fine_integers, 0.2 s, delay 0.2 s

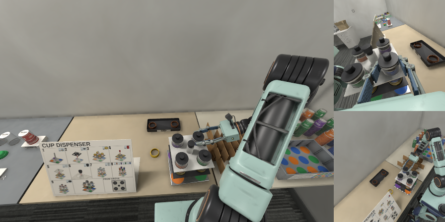R 385 -64 199, 6 90 -42, 100 -6 1, 58. Base. Camera 2 130 773, 72 -4 -69, -6 -100 0
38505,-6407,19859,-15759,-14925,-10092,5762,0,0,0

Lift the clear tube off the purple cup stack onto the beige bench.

38513,-6410,19842,-15766,-14932,-10097,7580,3,0,0
